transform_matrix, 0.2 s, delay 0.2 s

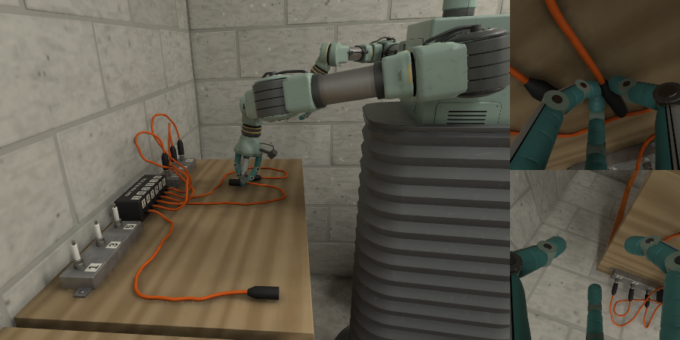R 434 -421 187, 54 -10 -84, 14 99 -3, 70, tips 0 -43 147, 37 22 147, -37 21 147. L 553 -82 24, 18 2 -98, -9 100 0, 7, tips 0 25 145, 4 3 146, -5 0 147. Base. Camera 270 898 425, 23 -91 -34, -97 -23 -4
right matrix: -0.832 0.141 0.537 0.434 0.103 0.990 -0.101 -0.421 -0.545 -0.029 -0.838 0.187; gripper: 0.070; thumb: 0.000 -0.043 0.147; index: 0.037 0.022 0.147; middle: -0.037 0.021 0.147
left matrix: -0.980 -0.094 0.176 0.553 -0.092 0.996 0.020 -0.082 -0.177 0.003 -0.984 0.024; gripper: 0.007; thumb: 0.000 0.025 0.145; index: 0.004 0.003 0.146; middle: -0.005 0.000 0.147
base: 0.000 0.000 0.000

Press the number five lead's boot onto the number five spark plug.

right matrix: -0.832 0.141 0.537 0.433 0.102 0.990 -0.101 -0.421 -0.546 -0.029 -0.837 0.187
left matrix: -0.930 0.268 0.250 0.569 0.284 0.958 0.028 -0.037 -0.233 0.097 -0.968 0.124; gripper: 0.044; thumb: 0.000 -0.006 0.127; index: -0.037 0.021 0.101; middle: 0.037 0.021 0.100
